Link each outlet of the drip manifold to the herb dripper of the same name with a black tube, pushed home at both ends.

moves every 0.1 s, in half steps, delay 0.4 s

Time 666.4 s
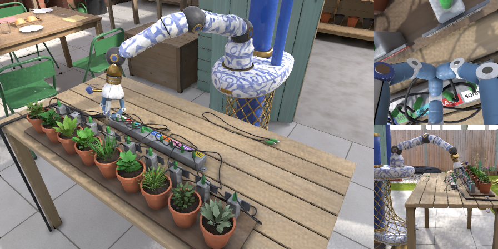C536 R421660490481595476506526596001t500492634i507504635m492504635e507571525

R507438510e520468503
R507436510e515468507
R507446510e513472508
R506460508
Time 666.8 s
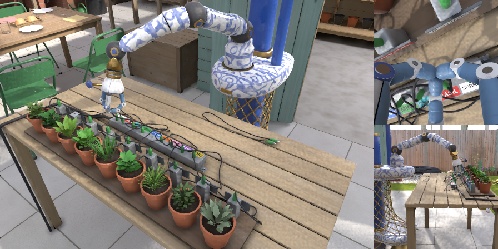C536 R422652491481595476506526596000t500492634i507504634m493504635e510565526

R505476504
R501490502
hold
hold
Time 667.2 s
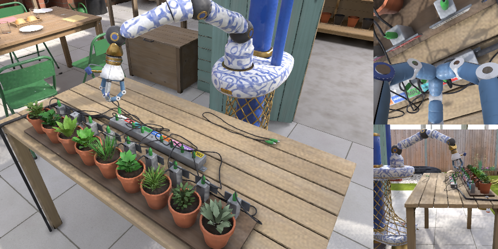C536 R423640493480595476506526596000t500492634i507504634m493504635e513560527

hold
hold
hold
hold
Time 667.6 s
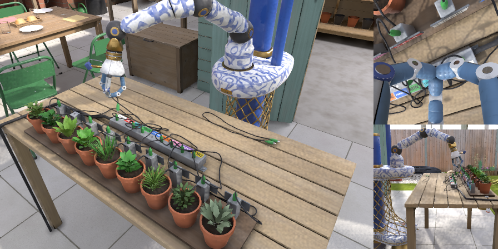C536 R424637494481595476506526596000t500492634i507504634m493504635e514558528

hold
R507496510502504496500
R514494522507508493500
R522492538509510491500
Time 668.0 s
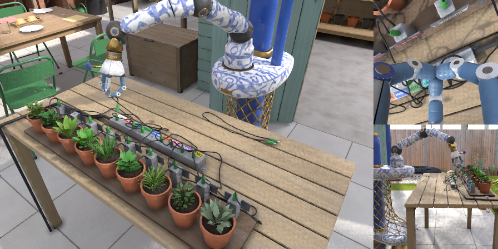C536 R424637494481595476506526596000t500492634i507504634m493504635e514558528

R530492552509508491500
R538490566509508491500
R543494577509510491500
R543500585510510490500
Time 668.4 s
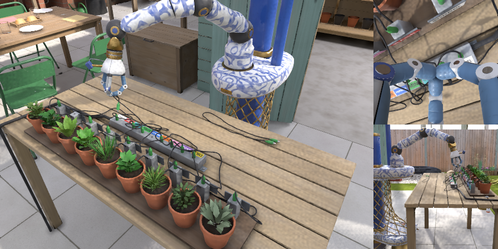C536 R425637496483596478510523597000t500492634i507504634m493504635e514557528

R540504587510508490500
R536510588510508490500
R535516590510508490500e510484510
R534520589510510490500
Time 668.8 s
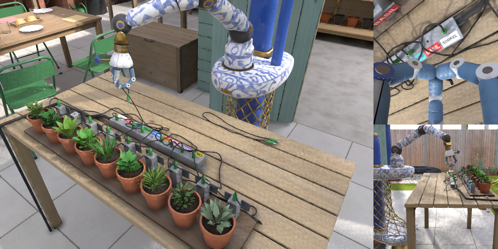C536 R433635510487598485518517597000t500492634i507504634m493504635e520550530

R533526587510510490500
R529532582509508491500
R529538578509508491500
R527544569
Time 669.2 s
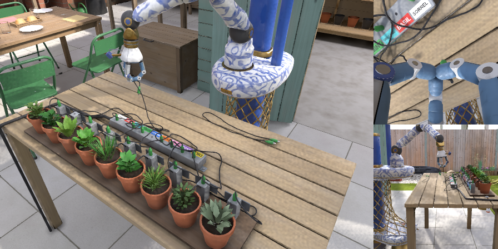C536 R443638532494600493526508596000t500492634i507504634m493504635e523543534

R523548560
R519550548
R514550534
R512550521
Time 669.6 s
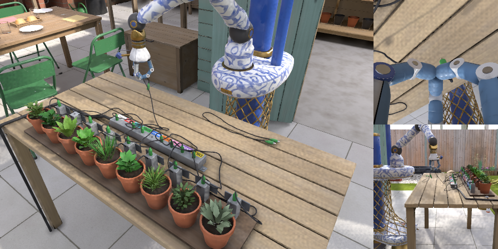C536 R450644548499600498532502595000t500492634i507504634m493504635e522543536

R511546505
R509540489
R507536475
R507534468
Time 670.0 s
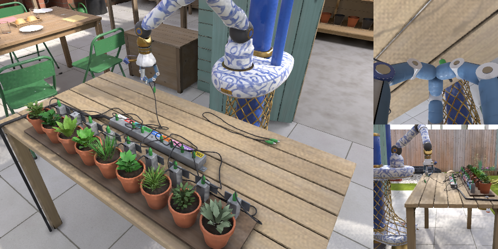C536 R454655558500600499532501595000t500492634i507504634m493504635e518544539

R506530467
R507530468
R507532468
R508532470
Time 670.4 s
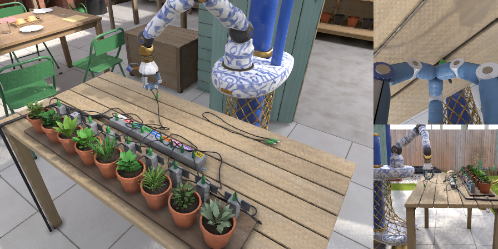C536 R456665557500600499532501595000t500492634i507504634m493504635e515548537

R507530473
R507528475
R504526478
R503522483
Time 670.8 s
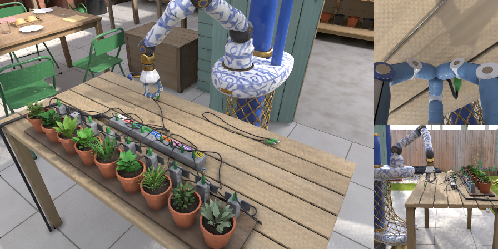C536 R458672550500600500532500595000t500492634i507504634m493504635e514552533

R503518488
R503514490
R501510492
hold
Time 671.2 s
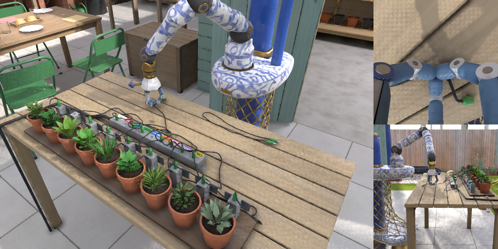C536 R459678544500600500532501595000t500492634i507504634m493504635e514556530

hold
hold
hold
Rt500506495i491495493m509495493
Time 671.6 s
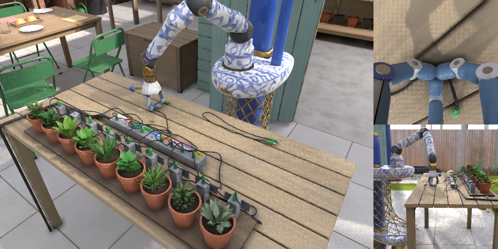C536 R459682542500600499532501595000t500492634i507504634m493504635e513558529

Rt500497497i500500496m500500496
Rt500487499i510506498m490506498
Rt500485500i514508499m487508499
Rt500487500i514508500m487508500
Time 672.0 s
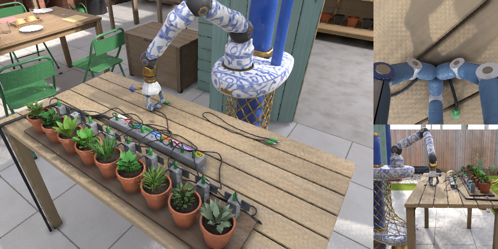C536 R459682541500600499532501595000t500492634i507504634m493504635e513558529

Rt500494500i508504500m493504500
Ri503501500
hold
hold
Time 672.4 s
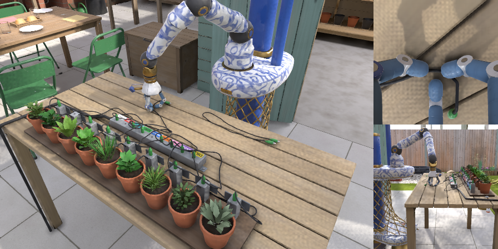C536 R459682541500600499532501595027t500478633i518511632m482511633e513558529

R500498500
R500496500
R500492500
R501484502
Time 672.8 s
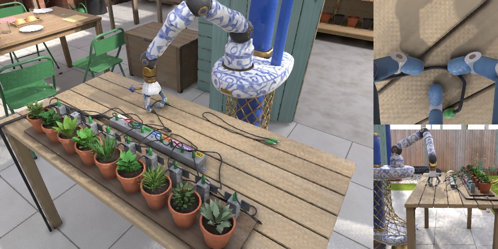C536 R459682541500600499532501595033t500476633i521512632m479512632e513558529

R502474503
R507466507
R511458512
R509462513
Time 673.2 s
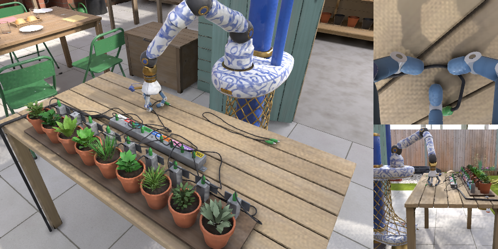C536 R459680542500600499532501595033t500476633i521512632m479512632e513557529

hold
R500496500
hold
hold
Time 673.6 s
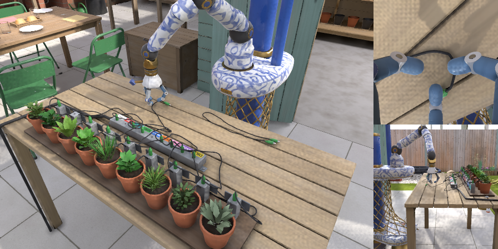C536 R461672543499600499532501595033t500476633i521512632m479512632e517552530

R505498504502490506500t500504500i496498500m504498500
R512496506502478513500t500509496i490495495m510494495
R524492510503462525500t500503500i499500500m501499500
R528492512505452531500t500504498i494497497m506496497
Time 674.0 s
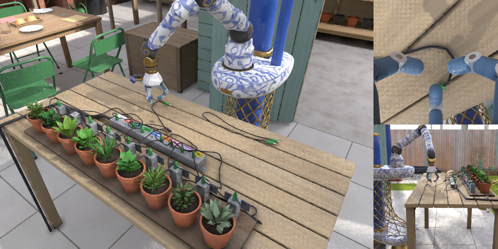C536 R461671544500600499532501595033t500476633i521512632m479512632e518550531

R523494511507460524500t500512493i484491489m515491489
R513496508506474515500t500501499i496498499m504498499
R504500502503488508500t500495503i506503504m494504504
R501500502i510506507
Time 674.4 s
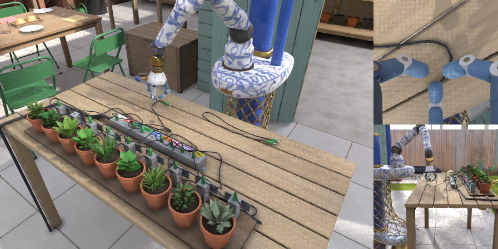C536 R465670545483599500507502600021t500481631i516509631m484509631e522541537

hold
hold
R504502502
R507506507500502497500
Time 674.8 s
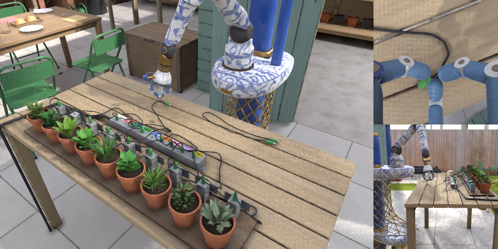C536 R466669546476597500495499600015t500483631i513507630m487507630e523538542

R512514513500508493500
R516522516499514488500
R512526513498516487500
R507526510498516487500
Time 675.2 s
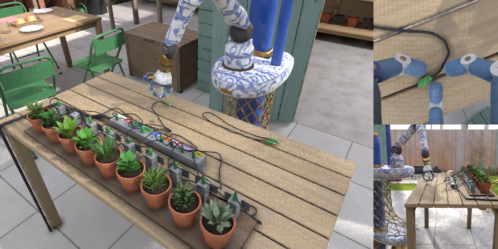C536 R467670547477597500495498600024t500480632i517510632m483510632e522538542

R503522508500510490500
R501516502
R500510500500502500500
R498508501
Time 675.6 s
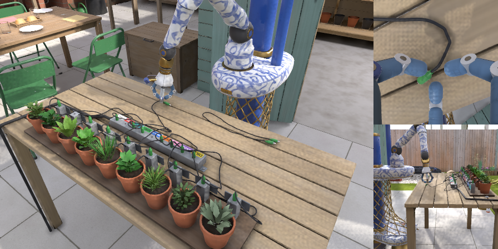C536 R470675550485599501505500600024t500480632i517510632m483510632e520541540

R498508501
R497506500
R499504498
R500504500
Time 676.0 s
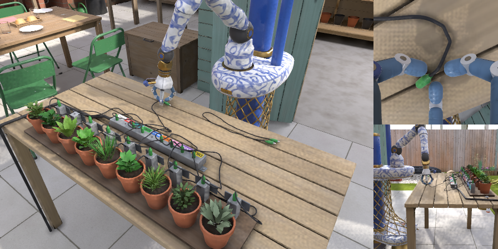C536 R470678550488599502508499600024t500480632i517510632m483510632e517544538

hold
hold
hold
R502496499
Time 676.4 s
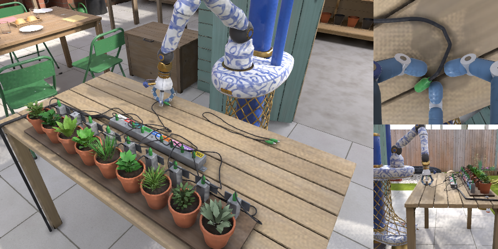C536 R470680550488599502508499600024t500480632i517510632m483510632e516545539

R500494497
hold
hold
hold
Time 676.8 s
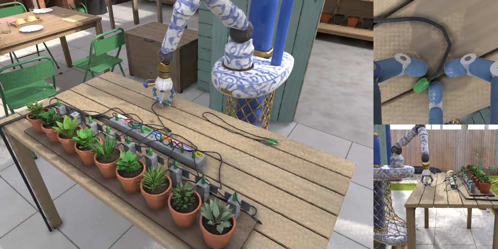C536 R470680550488599502508499600024t500480632i517510632m483510632e516545539

Rt500506500i496498500m504498500
hold
Rt500505500i496497500
Rt500504500i496497500m504498500
Rt500504500i496497500m504498500
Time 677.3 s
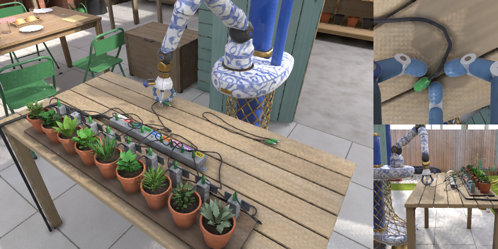C536 R470679550488599502508499600024t500480632i517510633m483510632e516545538

Rt500504500i495498500m504498500
Rt500504500i495498500m504497500
Rt500505500i495497499m504497500
Rt500505500i495497499m499500500
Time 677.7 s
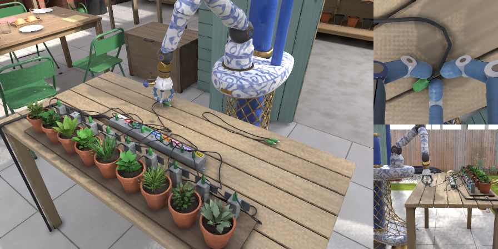C536 R470679550488599502508499600011t500488633i512507633m488507632e516545538

Rt500501499i495496499
Rt500502498i497498498m502497498
Rt500504496i495496495m506495496
Rt500507495i493496493m509494494
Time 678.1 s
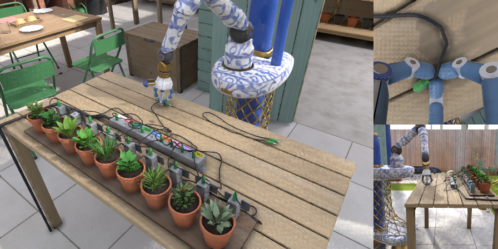C536 R470679550488599502508499600006t500490634i509506634m490507634e516545538

Rt500508495i492495493m509494494
R500496500t500507496
R498492501t500506497i494496496m505495496
R496484501t500504498i496497497m503497498
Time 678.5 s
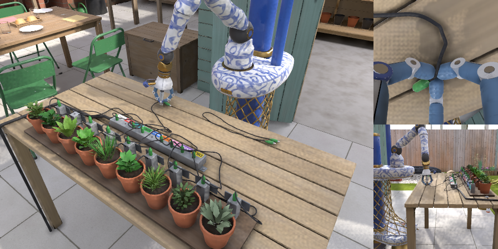C536 R470679550488599502508499600004t500491633i507504633m491506633e516545538

R493474500t500503499i497497498m502497499
R491466501
R491462501m502497498e525488490
R493468500
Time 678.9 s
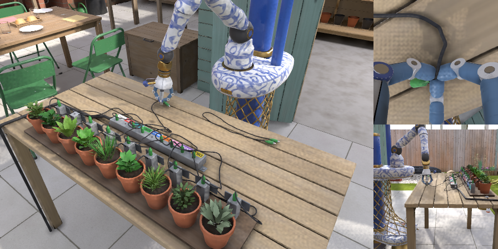C536 R470677550488599502508499600002t500491632i507505632m493506632e518544538

R496484501
hold
hold
hold
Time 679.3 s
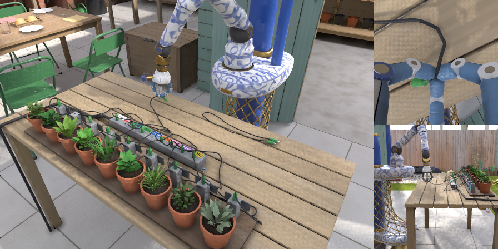C536 R468670550487599502508499600002t500491633i507505633m493506633e523541537

R499480496500496500500
R493456487497492502500
R482436468490476507500
R469426451487460512500
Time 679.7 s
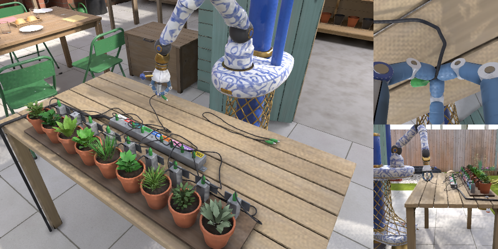C536 R468669551488599502508499600002t500491633i507505633m493506632e523541537

R460432438486450518500t500504498i496497497
R456442428486448522500i495497496m503496497
R452452423486448525500t500505497i495496496m504496496
R453462421487446527500i494496496m505495496
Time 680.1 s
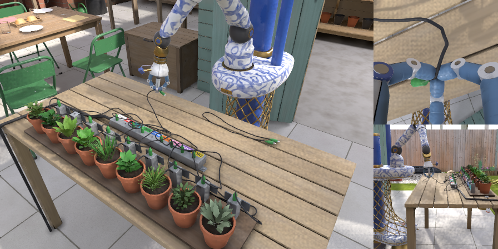C536 R465659545484599495495504600002t500491633i507505633m493506632e527536539

R450472420487448529500t500506496i493495495m505495495
R449480419489450533500i493495494m506495495
R449490419490450537500
R449500416491450539500
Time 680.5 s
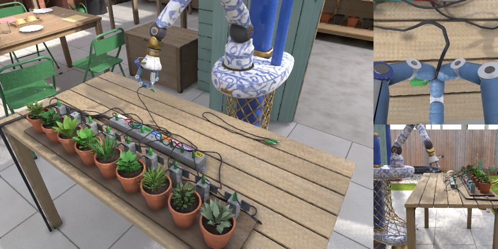C536 R453646527473593475451509587002t500491633i507505633m493506632e528530550

R450512423492456537500e430538540
R456522428492460537500e429548531
R459540433492464537500e440558492
R458562439494466536500e452572446
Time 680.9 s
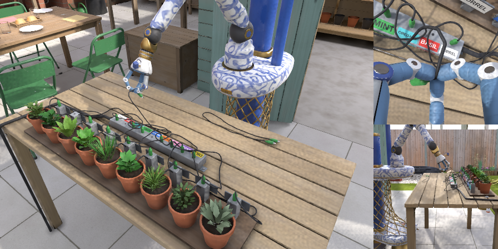C536 R443644511464584459424499565001t500492632i507505632m493506632e522532554

R467564455497478527500i493495495e467566440
R482552478498492514500
R495532496
Rt500505497i494496496m504496496
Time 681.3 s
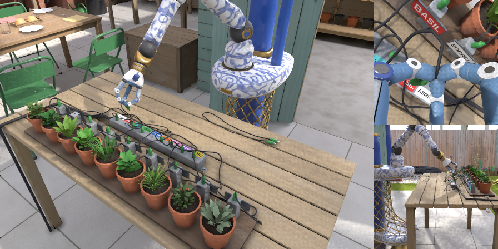C536 R432652493457570442410476537001t500492632i507505632m493506632e506546554

Rt500503498i497497498m502497498
hold
hold
R500496497
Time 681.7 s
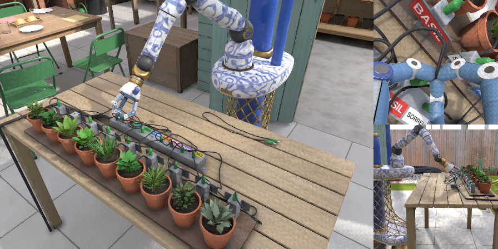C536 R430660490455567440411471534001t500492632i507505632m493506632e503552549

R499488498
R497482500
R495478503
R493480510
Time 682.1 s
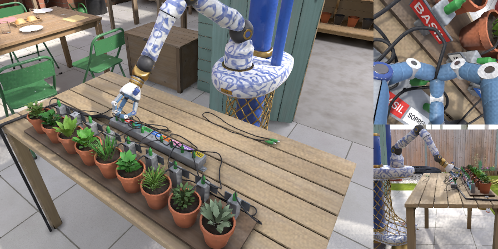C536 R430660490455567440411471534002t500491633i507505632m493506632e503553549

R491486519
R492500520
R497512520
R501522512
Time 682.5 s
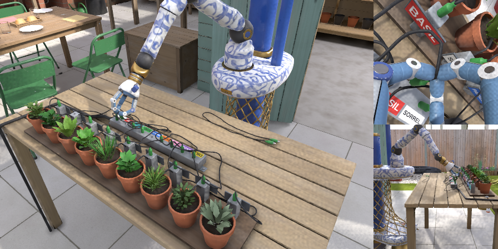C536 R429655491455567440411471534002t500491633i507505632m493506632e504550551

R503524505
R507522500
R511516495
R513512493
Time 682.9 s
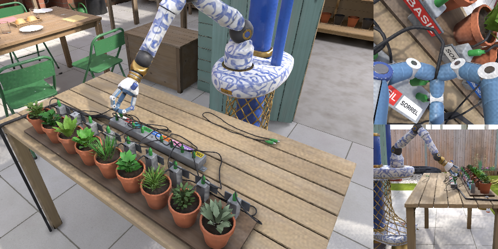C536 R428657495455567440411471534002t500491633i507505632m493506632e503551552

R509508496
R505504497
hold
R502500499
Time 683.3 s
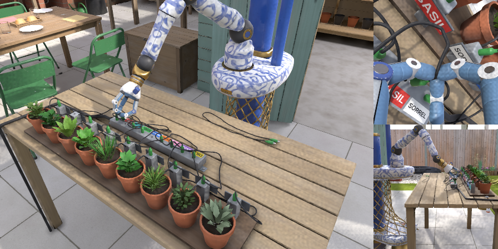C536 R430661494455567440411471534002t500491633i507505632m493506632e502553550

hold
hold
hold
R500500500
R499502498
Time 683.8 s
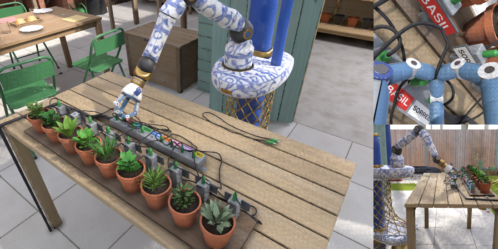C536 R431662493455567440411471534002t500491633i507505632m493506632e503553549

R497504500
R497504500
R498504501
R498506501
R496506501
R496506501
R497506502
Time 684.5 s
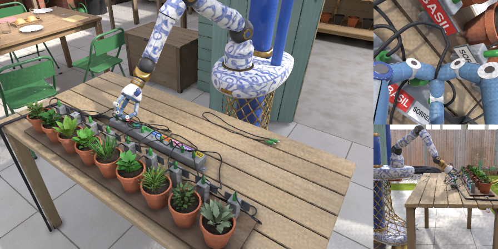C536 R430663493455567440411471534002t500491633i507505632m493506632e502554549

R498508501
R498510501t500504498i496497497
R503498500i495497497m503496498
Rt500504498
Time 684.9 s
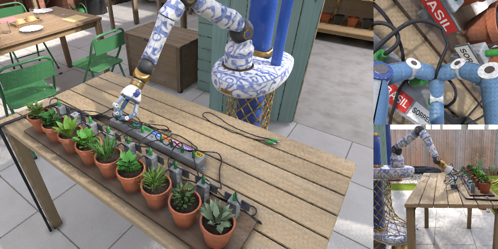C536 R429664493455566440411471534002t500491633i507505632m493506632e501555549

hold
Rm503496497
hold
hold
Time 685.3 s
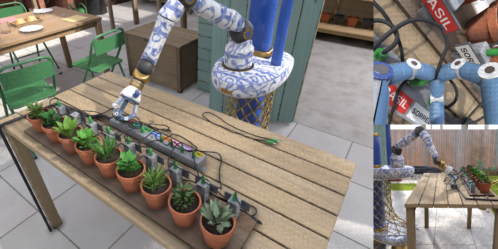C536 R429664494455567440411471534002t500491633i507505633m493506632e501555549

R500502500i496497497m502497498
R500504500t500503498
Rt500504498
Ri495496496m503496497
R501502502t500505497i494496496m504496496
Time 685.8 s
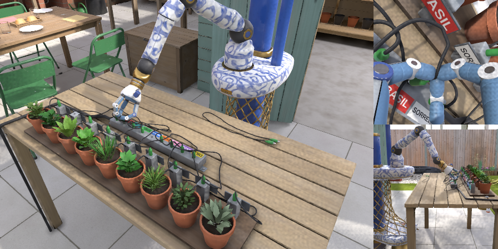C536 R429664494455567440411471534001t500491633i507505633m493506632e501555549

Ri494495495m505495496
Rt500506497i493495495
R500504500502500499500
R503504500509500491500t500505497i495496496m504496497
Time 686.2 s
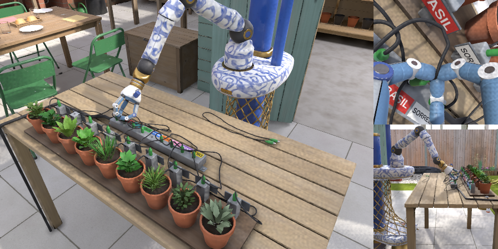C536 R429664494455567440411471534001t500492633i507505632m493506632e501555549

R507506503518500484500t500504498i495496497m503496498
R506506505522502482500t500503498i496496497m502496498
R502504506521502485500
R499506506521502485500i497497498
